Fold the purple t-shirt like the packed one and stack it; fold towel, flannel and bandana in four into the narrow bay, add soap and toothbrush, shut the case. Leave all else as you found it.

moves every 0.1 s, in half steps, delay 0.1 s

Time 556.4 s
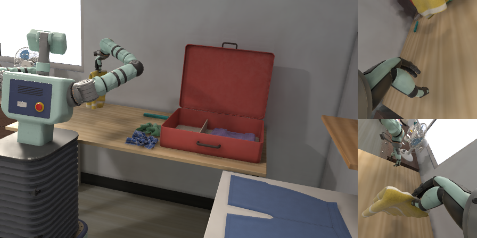C518 R381604770500600500442500582002t509533603i519547605m504550605e446583703 L302661797501600500409501457040t512487604i518435605m503434605e228615738

hold
R500496497
hold
hold
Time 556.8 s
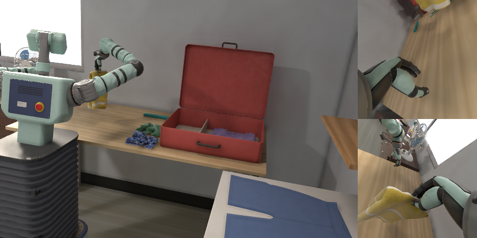C518 R381603769500600500442500582002t509533603i519547605m504550605e446583703 L302661798501600500410501457040t512487604i518435605m503434605e228615738

hold
hold
hold
R512492482500510500500 L510478482500502500500e500484500
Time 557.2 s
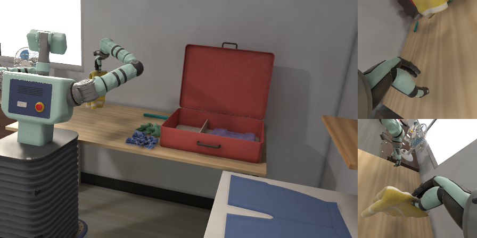C518 R381603769500600500442500582002t509533603i519547605m504550605e446583703 L302661797501600500410501457040t512487604i518435605m503434605e228615738

R522490467500522500500 L520458467500504500500m500501500
R526488459500524500500 L523450459502506501500
R528488460498524499500 L523450459500508500500t500499500
R526486462498524499500 L521452463499506502500i500501500
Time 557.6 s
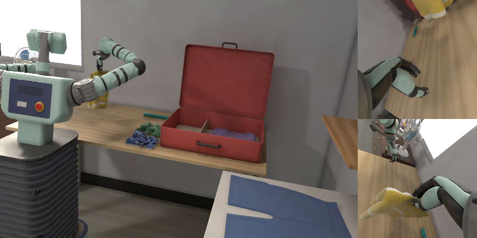C518 R385602763500600500455500589002t509533603i519547604m504550605e449580697 L306653791500600501408500461039t512487604i518435605m503435605e228610737

R524488465500524500500 L521454465499506502500
R524488465500524500500i498484492 L522454464498508499500
R526488462498524499500 L522452461498508499500
R525486461498524499500 L522452461500506500500
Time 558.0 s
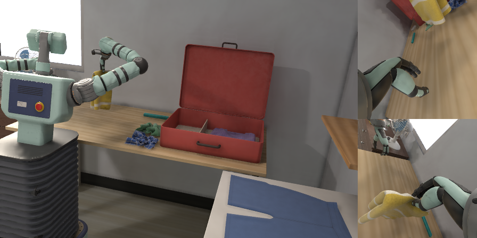C518 R391600756500600500472500596002t508533603i518546604m504550605e453576689 L311643783500600500406500466038t513486604i518435605m503435605e228605737

R525486461500524500500 L521452463500506500500
R525488464500524500500 L521452463500506500500
R525488464498524499500 L522452464500506500500
R525488464498524499500 L522454464500508500500t500495500i500503500m500502500
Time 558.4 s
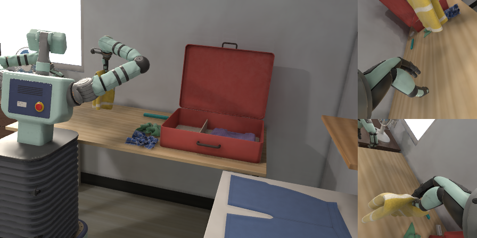C518 R396598747500600500491500600002t507533603i518546604m504550605e455574681 L316633775500600501405500470038t513486604i518435605m503435605e228601737

R525488464500524500500 L521454463500508500500t500499500i500500501m501500500
R523488462500524500500 L521452463498506499500i500501500m500501500
R523488462498524499500 L522452461498506499500t500501500
R525488464498524499500t509526487 L521452463500506500500
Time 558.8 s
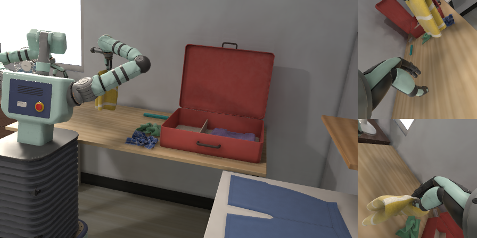C518 R402596740500600500509500600002t507534603i518545604m504550605e457572673 L321623767500600500403500475035t513484604i518437606m504436605e231596738

R522488467500522500500 L518456466500506500500
R514492477500514500500 L511472478
L505490491
R498496499
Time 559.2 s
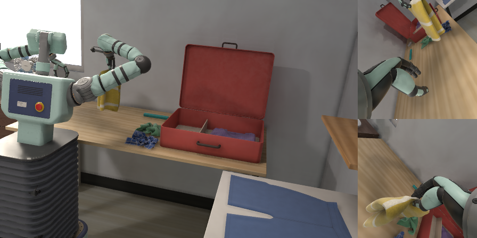C518 R406594734500600500522500597001t506534603i518545604m504550605e458571667 L324616762500600500402500478035t512485604i518437605m503437605e233592739

hold
hold
hold
hold
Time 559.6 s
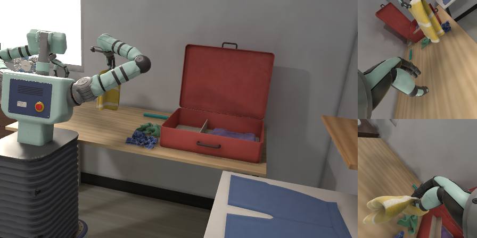C518 R406594734500600500522500597001t506534603i518545604m504550605e458571668 L324616762500600500402500478035t512485604i518437605m503437605e233592739

hold
B500497500
B500489500
L503496497 B500480499
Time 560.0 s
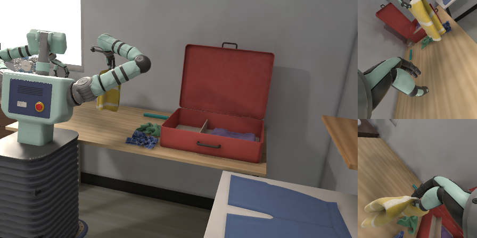C518 R406594734501600500522500598001t506534603i518545604m504550605e458571667 L324616762500600500402500478035t512485604i518437605m503437605e234592739

B499472498
B499464498
B499456498
B499450497
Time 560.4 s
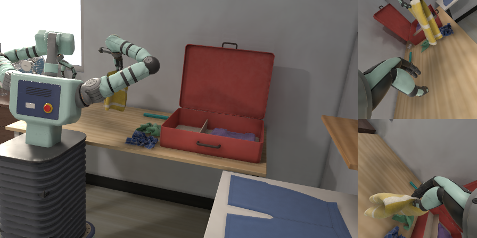C518 R420594730500600500523500597001t506534603i518545604m504550605e470571664 L339616758500600500402500478035t512485604i518437605m503437605e246592737

B498444496
B498439496
B499436496
B499433496
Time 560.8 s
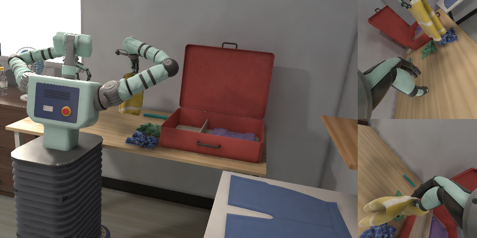C518 R446594723500600500524500597001t506534603i518545604m504550605e494571656 L364616752500600500402500480035t512485604i518437605m503437605e270592731

B498431496
B498431496
B498433496
B498435496
